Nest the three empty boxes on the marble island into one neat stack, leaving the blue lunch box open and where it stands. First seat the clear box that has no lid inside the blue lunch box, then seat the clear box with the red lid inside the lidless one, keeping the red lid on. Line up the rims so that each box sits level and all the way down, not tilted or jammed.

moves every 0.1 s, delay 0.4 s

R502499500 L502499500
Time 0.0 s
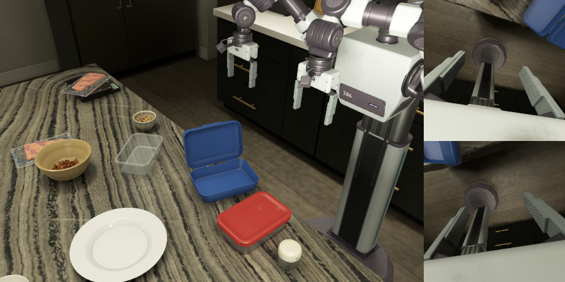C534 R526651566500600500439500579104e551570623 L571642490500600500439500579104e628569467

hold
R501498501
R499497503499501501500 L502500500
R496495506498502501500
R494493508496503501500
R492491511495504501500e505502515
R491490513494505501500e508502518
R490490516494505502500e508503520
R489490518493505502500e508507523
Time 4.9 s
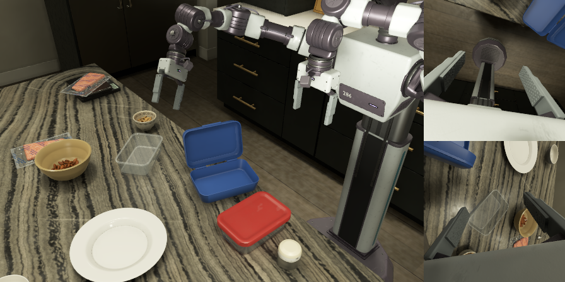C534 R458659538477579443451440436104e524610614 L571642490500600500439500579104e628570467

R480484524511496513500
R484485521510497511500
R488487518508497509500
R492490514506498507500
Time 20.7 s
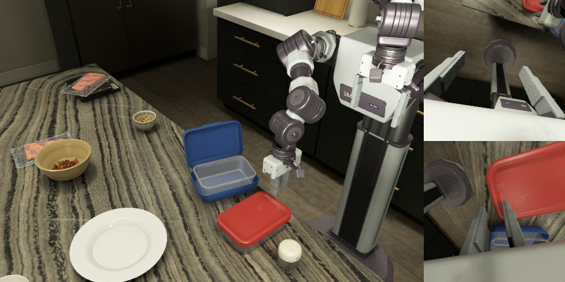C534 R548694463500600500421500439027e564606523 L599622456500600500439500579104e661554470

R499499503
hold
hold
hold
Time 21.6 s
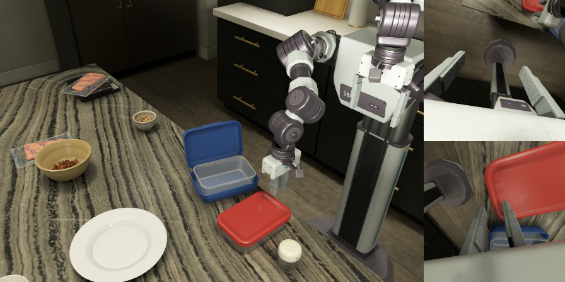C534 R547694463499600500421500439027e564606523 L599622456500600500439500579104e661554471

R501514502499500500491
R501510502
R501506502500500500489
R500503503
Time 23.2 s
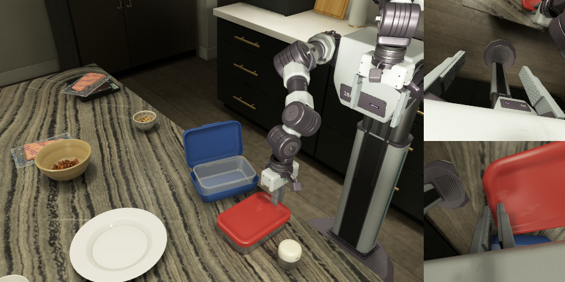C534 R547705463500600500421500439011e562613522 L599622456500600500439500579104e660554471

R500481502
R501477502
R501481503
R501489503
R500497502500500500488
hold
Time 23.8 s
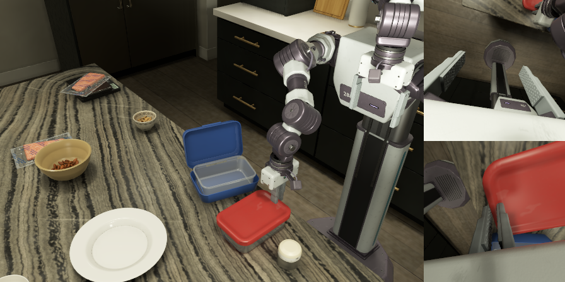C534 R547703463500600500421501439011e562611522 L599622455500600500439500579104e660554471

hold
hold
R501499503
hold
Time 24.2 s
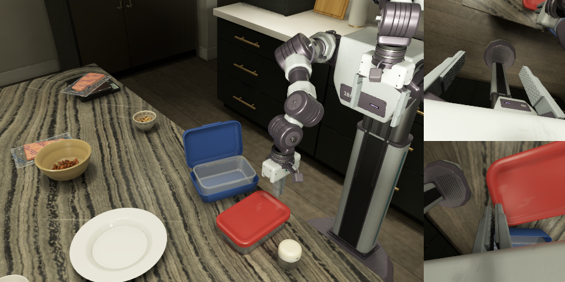C534 R547698463500600500421500439001e563608523 L599622456500600500439500579104e661554471

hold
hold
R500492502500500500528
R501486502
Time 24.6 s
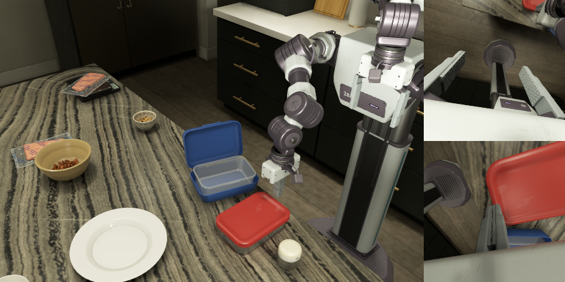C534 R547698463500600500421500439000e563608522 L599622456500600500439500579104e661554471

R501486502
hold
hold
hold
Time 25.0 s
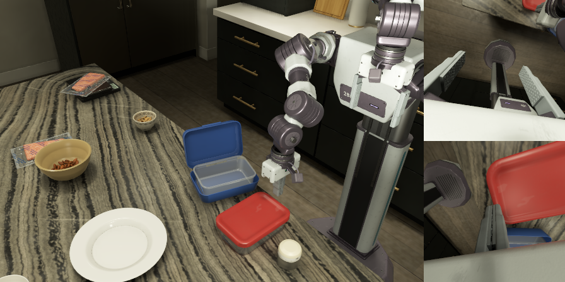C534 R547697463500600500421500439002e563608523 L599622456500600500439500579104e661554471

hold
hold
hold
R502499503
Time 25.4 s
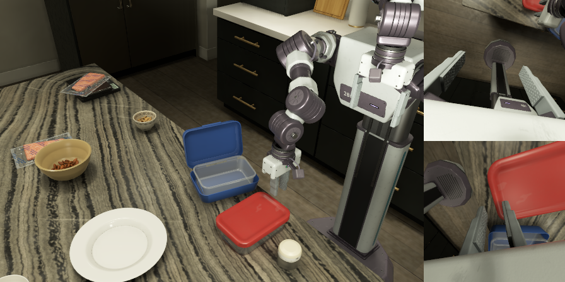C534 R547694463500600500421500439028e564606523 L599622456500600500439500579104e661554471

hold
hold
hold
R499508501
R499516501
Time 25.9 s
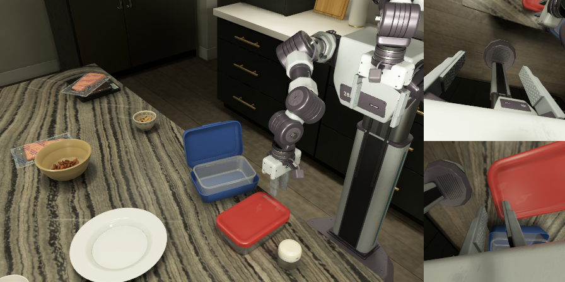C534 R547694463500600500421500439028e564606523 L599622456500600500439500579104e661554471

R499521501
R500518501500500500497
R500516501
R500514502499500500492
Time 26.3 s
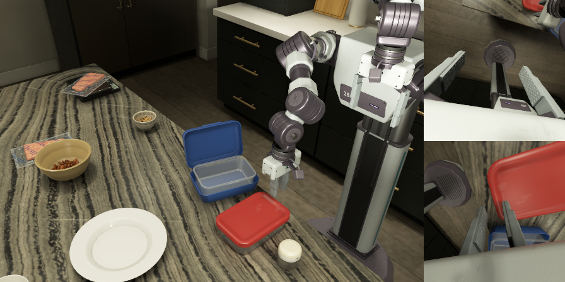C534 R547696463500600500421500439028e563607523 L599622456500600500439500579104e661554471

R500510502
R500507503500500500496
R501503502500500500500
R501502502
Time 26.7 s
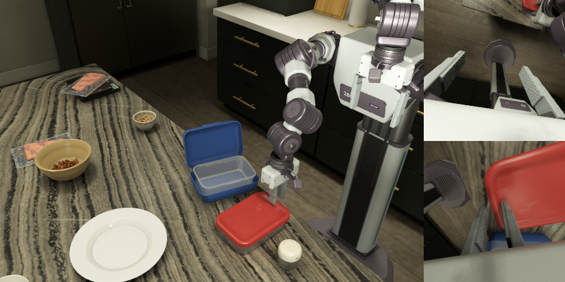C534 R547703462500600500421500439023e563612521 L599622456500600500439500579104e661554471

hold
hold
R501502503500500500484
hold
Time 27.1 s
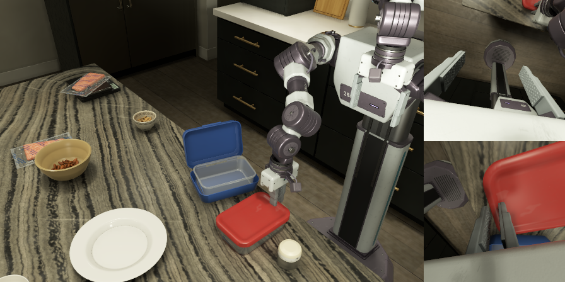C534 R547705462500600500421500439016e562614521 L599622456500600500439500579104e661554471

hold
hold
hold
hold
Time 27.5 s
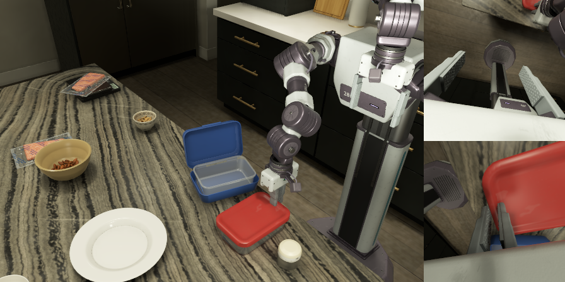C534 R547705462500600500421499439012e562614521 L599622456500600500439500579104e660554471

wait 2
R501497502
R501489502
R501481502
R500477502
R501482503
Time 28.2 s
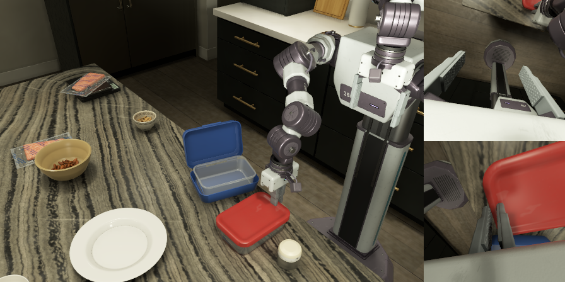C534 R547706462499600500421499439011e562614521 L599622456500600500439500579104e661554471

R500489502
hold
hold
hold
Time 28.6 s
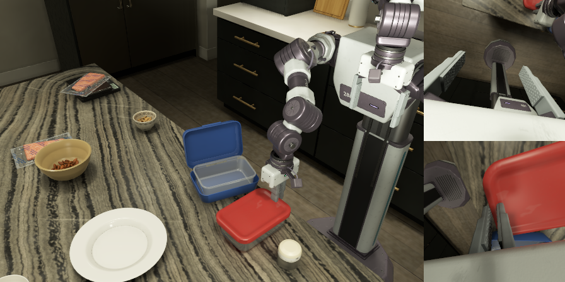C534 R547701462500600500421500439011e563611522 L599622456500600500439500579104e661554471

R501499502
hold
hold
hold
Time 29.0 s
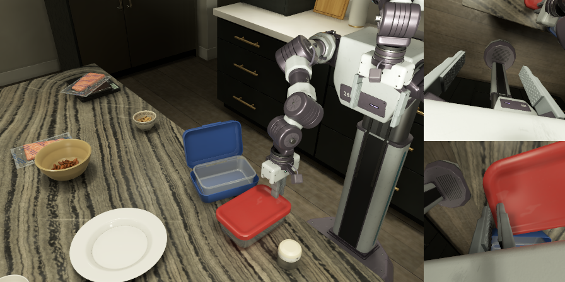C534 R547698462500600500421500439011e563609522 L599622456500600500439500579104e661554471

hold
R500488502
R501477503500502501500
R499463508500504502500
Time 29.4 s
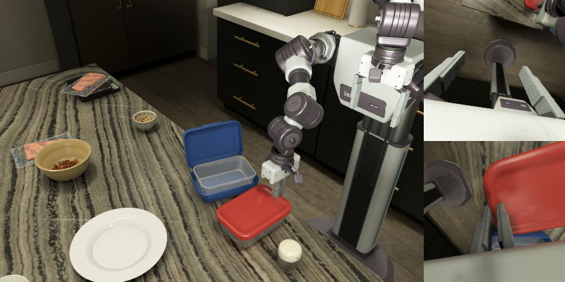C534 R547698462500600500421500439011e563609522 L599622456500600500439500579104e661554471

R497460517500507502500
R490466533500508503500
R485481547501509503500e468474535
R480493555501509503500e462481540
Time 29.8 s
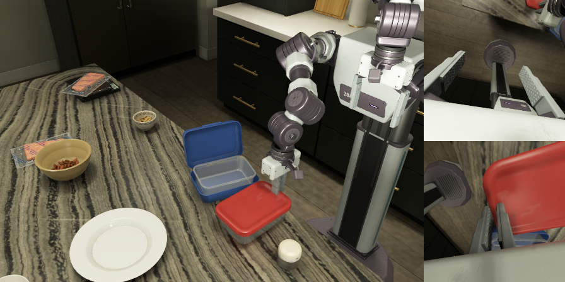C534 R547693463500600500420500440011e564607522 L599622456500600500439500579104e661554471

R479498557502509502500e464487541
R480500556502509502500e467492541
R482501555502509502500e471494540
R483502552501509502500e474496538
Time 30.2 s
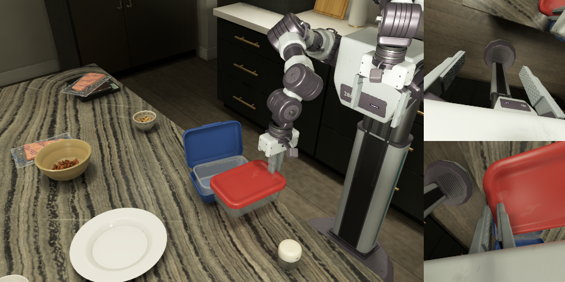C534 R543683475496600501414497449011e557596532 L599622456500600500439500579104e661554471

R484503547501508502500
R487506536501506502500
R491509524
R496508511
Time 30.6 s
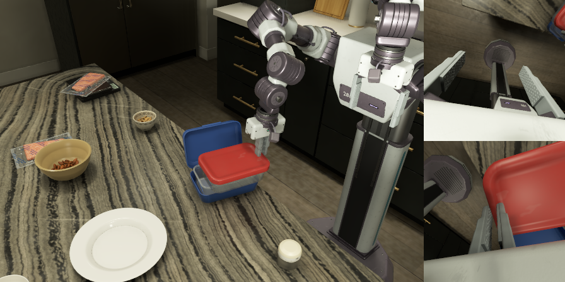C534 R536683496494600504409496459011e544592549 L599622456500600500439500579104e661554471

hold
hold
R502498501
hold
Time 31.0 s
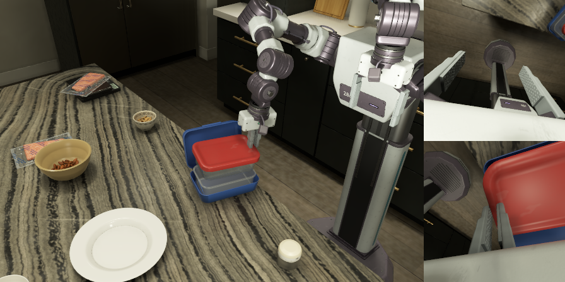C534 R532686508492600505406495465011e537592560 L599622456500600500439500579104e661554471

hold
hold
hold
R500502501500500501500
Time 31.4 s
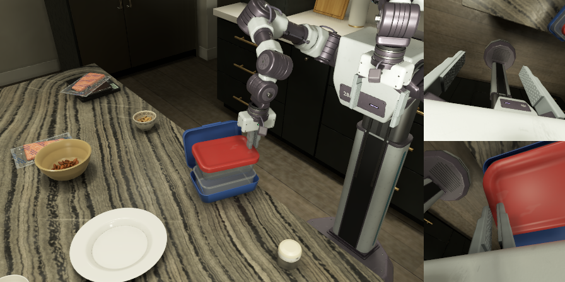C534 R532686508492600506406495465011e537592561 L599622456500600500439500579104e661554471

R500504501
R501506501
R501506501
R503505501
R504503500
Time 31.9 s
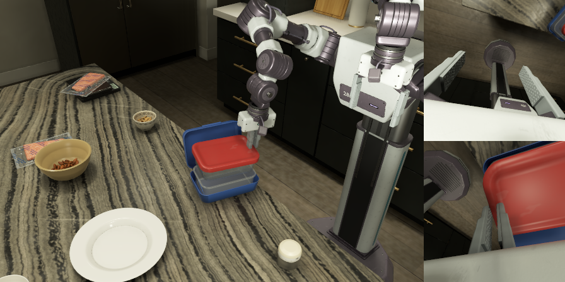C534 R531687508492600506406495465011e537592561 L599622456500600500439500579104e661554471

R505501499
R504501499
R502503501498500499500
R499505502496500497500
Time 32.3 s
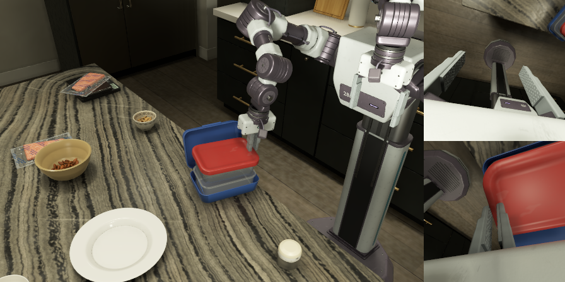C534 R532689508492599506406495465011e536594560 L599622456500600500439500579104e661554471

R497507504495500495500
R496507504496500495500
R497507503497500497500
R499506502498500498500
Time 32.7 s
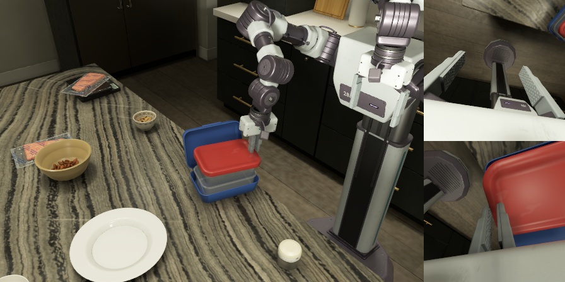C534 R533690508492600505406495465011e536595560 L599622456500600500439500579104e661554471

R500506501
R501505501
hold
hold
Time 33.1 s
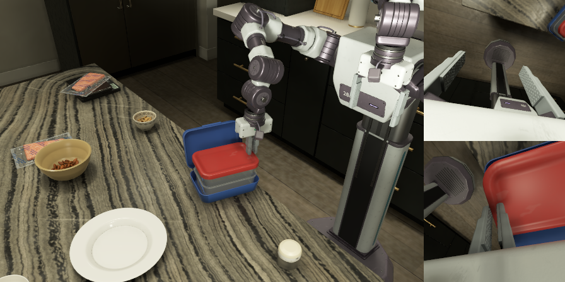C534 R531693509499600500406499465011e532598565 L599622456500600500439500579104e661554471

hold
R501499501500500500510
R501499501500500500508
hold
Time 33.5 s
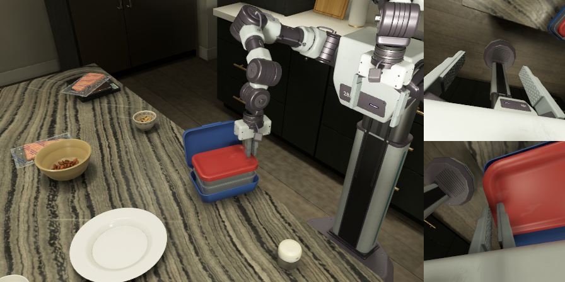C534 R531695509499600499406499465011e531600566 L599622456500600500439500579104e661554471

R501499501500500500505
R500495501
R501489501500500500512
R501481501
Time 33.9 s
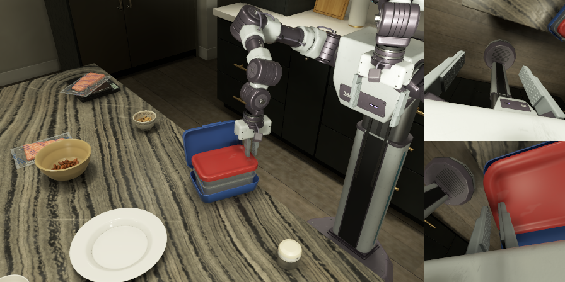C534 R531695509499600500406499465018e531599565 L599622456500600500439500579104e661554470

R504475503500500500516
R508467507e507479508
R514461512500500500523e509474513
R521459518e509473518
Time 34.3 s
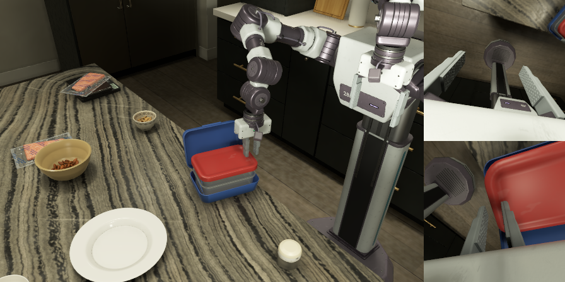C534 R531694509499600500406499465028e531598566 L599622456500600500439500579104e661554471

R528462523500500500508e509473521
R530468525e509475522
R529473524e508479520
R525480520e506486516
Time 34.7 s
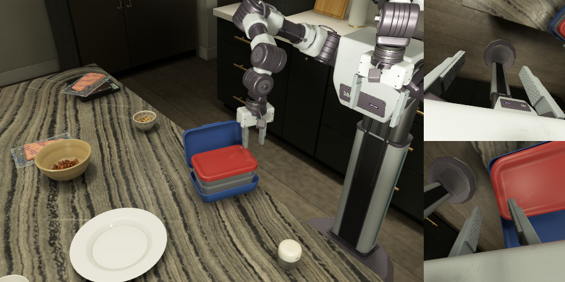C534 R534682511499600499406499465052e534591569 L599622456500600500439500579104e661554471

R519485515
R511492509
hold
hold
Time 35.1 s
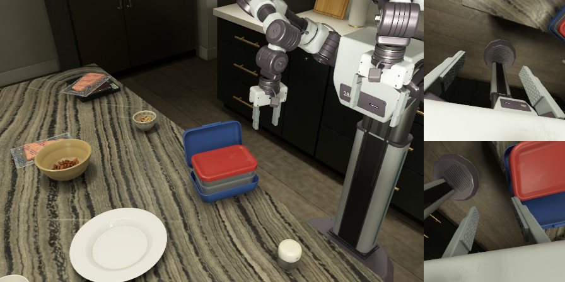C534 R544670519498600499406498465060e537581578 L599622456500600500439500579104e661554471

hold
R501499501
hold
hold
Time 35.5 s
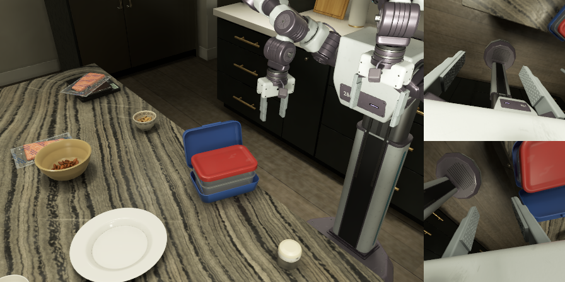C534 R549666523499600499406499465060e539578582 L599622456500600500439500579104e660554471

R502499500
hold
hold
R501499500
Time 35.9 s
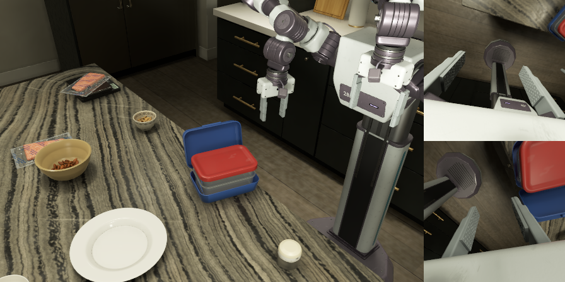C534 R549666523499600499406499465060e539578582 L599622456500600500439500579104e660554471

hold
hold
hold
hold
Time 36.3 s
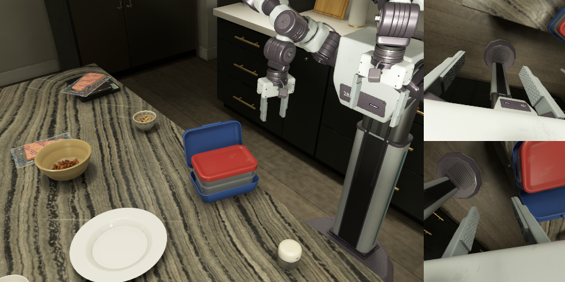C534 R549666522499600499406499465060e539578581 L599622456500600500439500579104e660554471

hold
hold
hold
hold
